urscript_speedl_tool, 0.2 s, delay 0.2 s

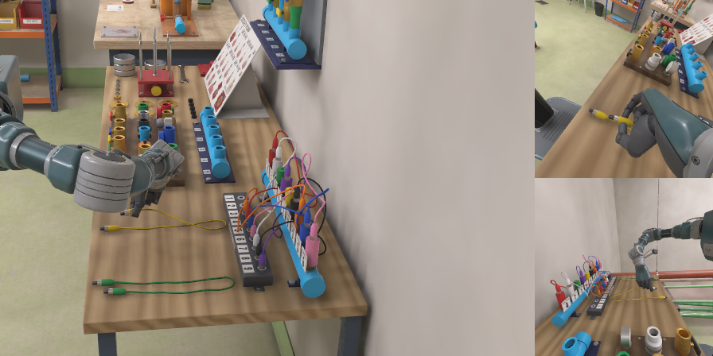R -284 864 1518, -28 95 -11, -17 6 98, 2, tips 18 35 107, 19 58 109, 7 46 61, -10 42 55, -22 42 50. Base. Camera 915, 2 44 90, 100 -5 0

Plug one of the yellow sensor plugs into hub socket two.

speedl(in_tool([-0.105, 0.027, -0.090, 0.06, -0.62, 0.26]), a=5)
rq_move(255)
set_thumb([0.000, 0.000, 0.000])
set_index([0.000, 0.000, 0.000])
set_middle([0.000, 0.000, 0.000])
set_ring([0.000, 0.000, 0.000])
set_little([0.000, 0.000, 0.000])
set_base([0.000, 0.000, 0.00])
